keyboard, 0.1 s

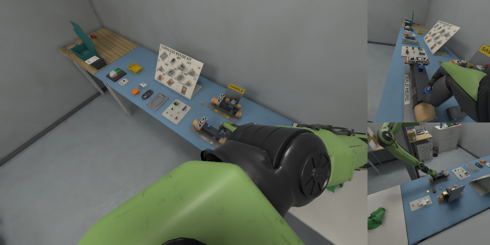R 242 733 317, -27 96 -9, -35 -2 94, 5, tips 16 32 124, 16 60 125, 6 45 63, -10 43 56. Base. Camera 840, 0 88 48, 100 0 0

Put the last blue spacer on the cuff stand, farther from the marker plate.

> x5 thumb -1 -9 2 index -1 9 2 ring 0 -1 1
